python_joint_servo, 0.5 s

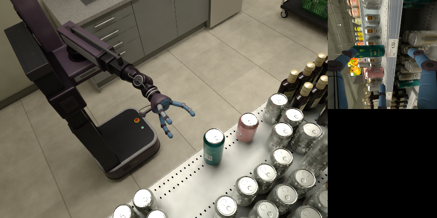R joints 78 33 63 -59 -14 -91, 158 -770 1284, 0 -99 -12, 50 11 -86, 127, tips 0 -71 147, 62 36 147, -62 36 147. Torso joints 834. Camera -87 -1208 2094, 24 53 -81, 81 -57 -13
arm.servo_j([1.367, 0.033, 0.063, -1.026, -0.238, -1.582])
arm.gripper.move(0.127)
arm.move_thumb(0.000, -0.071, 0.147)
arm.move_index(0.062, 0.036, 0.147)
arm.move_middle(-0.062, 0.036, 0.147)
torso.move(0.834)

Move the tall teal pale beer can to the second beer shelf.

arm.servo_j([1.367, 0.033, 0.063, -1.002, -0.242, -1.605])
arm.gripper.move(0.128)
arm.move_thumb(0.000, -0.071, 0.146)
arm.move_middle(-0.063, 0.037, 0.147)
torso.move(0.891)
